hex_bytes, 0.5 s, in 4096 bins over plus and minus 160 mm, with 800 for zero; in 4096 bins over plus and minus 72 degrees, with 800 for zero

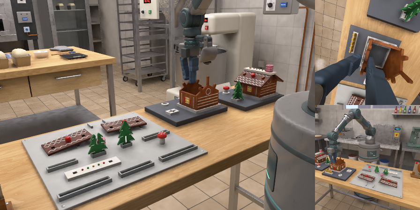R 135 288 1152, 1 100 1, 57 0 -82, 17. Base. Camera 1236, -1 33 95, 100 3 0

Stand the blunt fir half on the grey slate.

56A8D8647805800800CEA800800800
